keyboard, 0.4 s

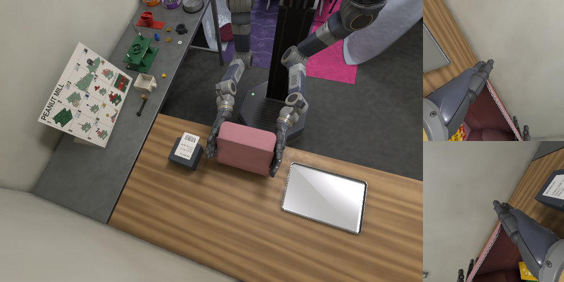R -39 789 300, 54 -8 -84, -81 22 -54, 30, tips 56 104 74, 26 143 97, 4 154 102, -18 145 97, -41 124 84. L 54 790 272, -94 -8 -32, -30 -20 93, 30, tips 55 -104 74, 26 -143 96, 4 -154 102, -18 -145 97, -40 -124 84. Base. Camera 1008, -13 92 36, 99 14 0

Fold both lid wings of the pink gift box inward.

R> a6 s16 x1 thumb 0 1 0 little 1 -1 0 L> a5 r1 s17
